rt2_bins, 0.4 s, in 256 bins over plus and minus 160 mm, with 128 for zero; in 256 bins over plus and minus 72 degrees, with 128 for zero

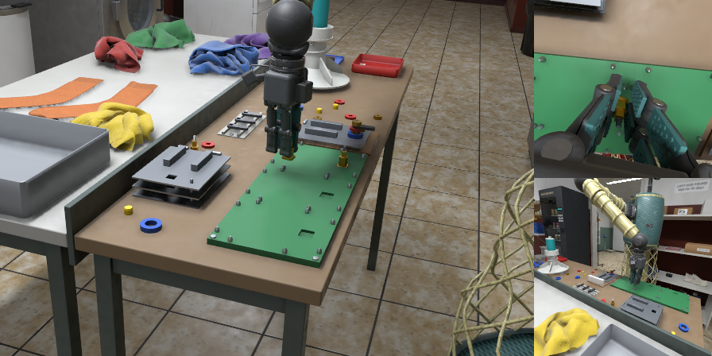R 689 -183 71, -1 0 -100, -72 -69 1, 15. Camera 1073 864 515, -29 -86 -42, -95 30 5

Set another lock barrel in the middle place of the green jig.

0 106 192 125 128 127 142 255
